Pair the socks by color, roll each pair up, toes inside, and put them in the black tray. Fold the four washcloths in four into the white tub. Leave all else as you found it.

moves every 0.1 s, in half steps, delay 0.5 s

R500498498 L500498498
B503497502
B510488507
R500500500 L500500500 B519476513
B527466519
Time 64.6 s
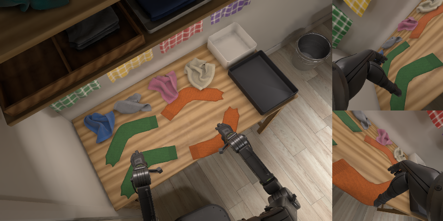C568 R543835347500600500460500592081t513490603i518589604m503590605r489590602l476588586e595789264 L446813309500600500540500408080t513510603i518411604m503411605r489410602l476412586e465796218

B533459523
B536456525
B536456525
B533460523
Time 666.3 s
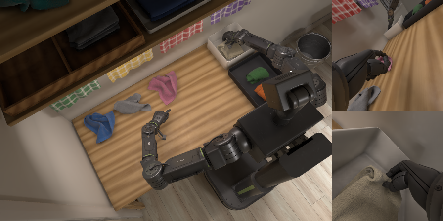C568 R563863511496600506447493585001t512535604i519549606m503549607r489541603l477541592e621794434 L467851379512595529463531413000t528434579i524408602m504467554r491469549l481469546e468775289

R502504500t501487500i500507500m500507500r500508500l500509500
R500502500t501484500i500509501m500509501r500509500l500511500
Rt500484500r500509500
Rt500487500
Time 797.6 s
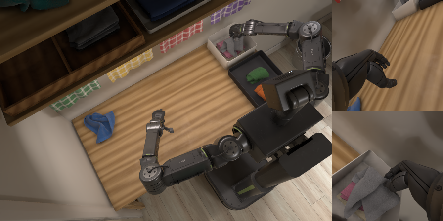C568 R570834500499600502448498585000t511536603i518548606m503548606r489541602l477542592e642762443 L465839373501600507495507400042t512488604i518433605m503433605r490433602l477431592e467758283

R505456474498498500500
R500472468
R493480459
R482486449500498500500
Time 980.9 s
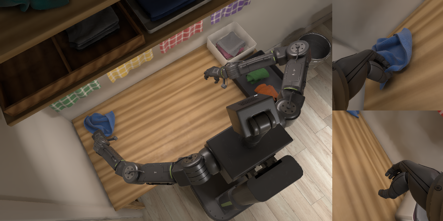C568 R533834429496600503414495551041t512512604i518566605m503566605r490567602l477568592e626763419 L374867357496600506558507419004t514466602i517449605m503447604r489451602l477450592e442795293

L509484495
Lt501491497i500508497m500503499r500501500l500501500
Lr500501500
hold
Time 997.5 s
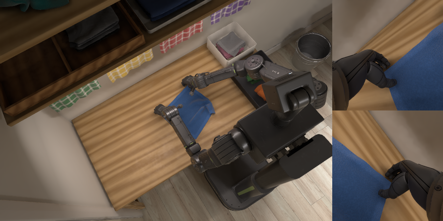C568 R500868435501600499426502568040t512513604i518565605m503565605r490566602l477567592e585790421 L463868394501600498573498431039t512487604i518435605m503435605r489434602l477432592e517830314

Ri500488496m500492498r500495500l500496500 Lt501491498i500506499m500504500r500503500l500503500
Rt502516492i500488496m501493498r500496500l500496500 Lt500494498i500505499m500504499r500504500l500504500
Rt502517492i500487496m501493499r500496500l500496500 Lt500495499m500503500
Ri499486496m500493499r500497500l500497500 Li500504500m500503500r500503500l500503500
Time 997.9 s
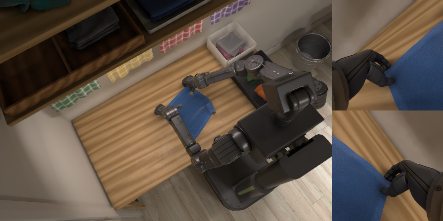C568 R500868435501600499426502568027t513520604i518559605m503561605r490560602l477561592e585790421 L463868394501600498573498431031t513482604i518439605m503437605r489441602l477439592e517830314

Rt502518491i499485495m500492498r500497500l500497500 Lt500496499m500503500
Rt502519489i499484494m500491497r500497500l500497500 Lt500495498i499504499m500504499r500503500l500503500
Rt502520489i500483494r500497500l500497500 Lt500494498i499505498m500504499r500503500
R504502500 Ll500502500
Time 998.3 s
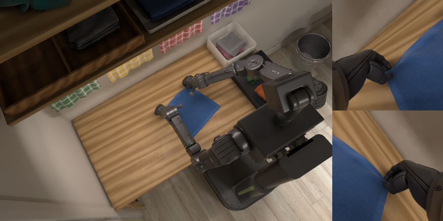C568 R500868435501600499426502568003t514537600i518552603m503554603r490554602l477556592e585790421 L463868394501600499573498431011t514468602i518447604m503443604r489444602l477443592e517830313

Rt502521489m501491497r500498500l500498500
Ri499483493r500498500l500498500 Li500504499
Rt502522488
R504498497i498482493m500490497 L502496498
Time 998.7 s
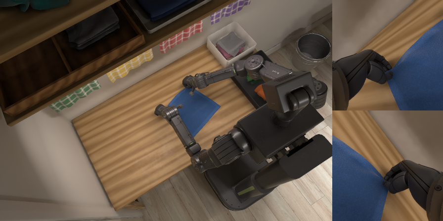C568 R500868435501600499426501568002t514537601i517551604m503552604r490549602l477551592e585790421 L463868394501600499573498431007t514467602i517449604m503446604r489449602l476447592e517830313

R504490497r500499500l500499500e499488506 L504488499t501494498i500505499r500501500
R505478495t501523487m500490496 L504476499m500503500l500501500
R505466495i495482493m500490496r500498500l500498500 L506464497t501493498
R505458495t501522487i495482492 L509456495i500505499m500503500r500501500
R505456495t503514492i497486494m500495498r500498500l500498500 L509456495t500493498l501501500
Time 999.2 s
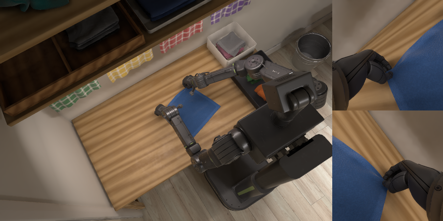C568 R500868435501600499426501568001t516537601i520551605m504552605r490546602l477548592e585790421 L463868394501600499573498431006t513467602i517449604m503447604r489450602l476449592e517830314

R505462495i497485493r500498500 L508462497i500506498m500503499r500502500l501502500
R505470495t499487508i498503503m500499502r500495500l500495500 L506470499t500492498
R504480497i498503503r500495500l500495500 L504480499i500507498m500503499
R502488498t500489507i498501502m500498501r500498500l501497500 Lr500501500l500501500
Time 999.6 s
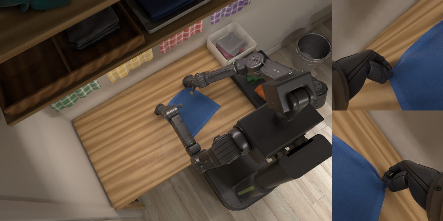C568 R500865435501600499426501568000t513546598i520545604m504545603r490545602l477547592e586788423 L463865394501600499573498431004t514466602i517450604m503449604r489451602l476450592e517830313

Rt502500501i498494498m500498499r500502500l501502500 L502494498t500492497r500501500l500501500
Rt502501500m500498499 Li499508498m500504499r500502500l500502500
Rt500494502i499497499m500499500
Rt500492502i500499500m501500500r500502500l499502500 Lt500491496
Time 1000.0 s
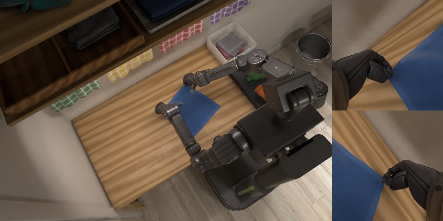C568 R501859434501600499426501568000t513549598i520540603m503544604r490542602l476544592e588785426 L465859393501600499573498431003t514465602i517450605m503450605r489453602l477451592e517830313

R500500500t500484504i501506502m500507501r499508501l499506501 Li500509497m501504499
R498502500500498500500t499471504i502517502m499519501r500516501l498519501 Lt501490496
R496504501t499467503i502525502m499523501r500523500l499523500
R494504501500496500500t500474501i500515500m501516500l501515499 Lr500501500l500501500
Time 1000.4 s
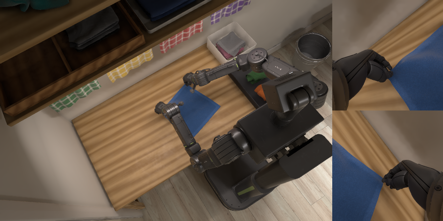C568 R501857434501600499426502568000t512547600i519543605m503543605r490541602l477543592e588784426 L465857393501600499573498431002t514465603i518450605m503450605r489454602l477453592e517830313

R492504501i499512498m501509499l501508499
R492504501500496500500i498506498r500504499l501504499
R492506501i499507498
R492506503500496500500i499503499
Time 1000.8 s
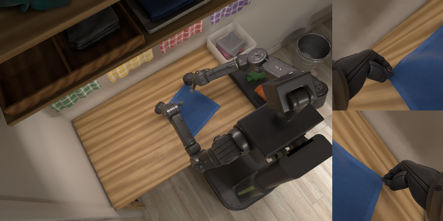C568 R501858434501600499426502567000t512537602i520549607m503549606r489550603l476551593e588784426 L465857393501600499573498431002t514466603i517450605m504451605r489455602l477454592e517830313

R492506503t501500501i499500498
R492504503500496502500
R492504501502496502500
R492506501502496500500
